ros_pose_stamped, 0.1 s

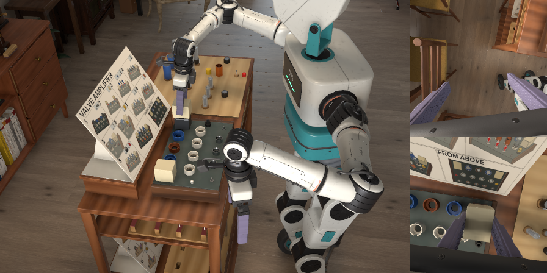R 500 -201 151, 10 -3 -99, -30 -96 0, 51. L 400 441 248, 0 0 -100, 0 -100 0, 128. Base. Camera 546 1246 1233, -7 -76 -65, -99 12 -4
right_pose: {position: {x: 0.4998, y: -0.2012, z: 0.1512}, orientation: {x: 0.987, y: -0.150, z: 0.053, w: 0.008}}
right_gripper: {position: 0.0514}
left_pose: {position: {x: 0.4000, y: 0.4408, z: 0.2478}, orientation: {x: 1.000, y: 0.001, z: 0.000, w: 0.001}}
left_gripper: {position: 0.1280}
base: {forward: 0.0000, left: 0.0000, turn_left: 0.000}

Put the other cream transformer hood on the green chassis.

right_pose: {position: {x: 0.5009, y: -0.2022, z: 0.1457}, orientation: {x: 0.987, y: -0.150, z: 0.054, w: 0.008}}
right_gripper: {position: 0.0484}
left_pose: {position: {x: 0.4001, y: 0.4407, z: 0.2479}, orientation: {x: 1.000, y: 0.001, z: 0.000, w: 0.001}}
